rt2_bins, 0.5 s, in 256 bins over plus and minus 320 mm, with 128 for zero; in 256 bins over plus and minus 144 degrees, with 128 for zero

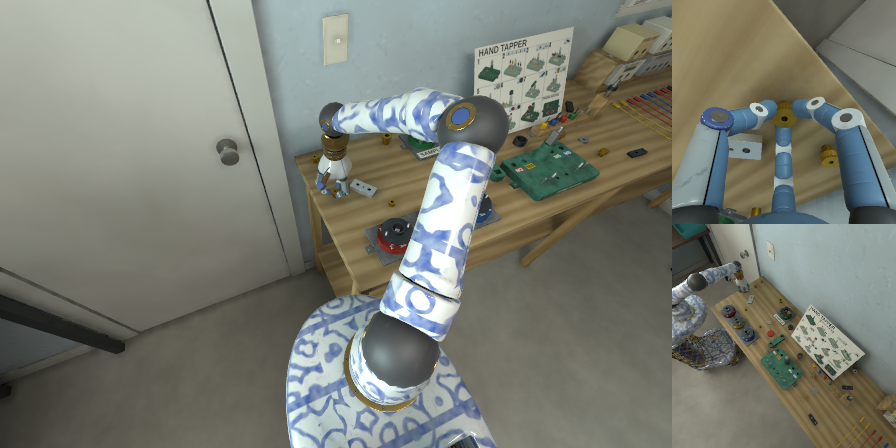R 543 -89 27, 2 0 -100, 97 26 1, 18, tips 0 -16 146, 15 9 146, -15 8 146. Base. Head -22 55. Camera 7 124 676, 53 -21 -82, -37 -93 0

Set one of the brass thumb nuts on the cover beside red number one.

0 127 128 144 128 128 129 250 128 128 128 128 128 128 128 128 128 128 128 128 128 128
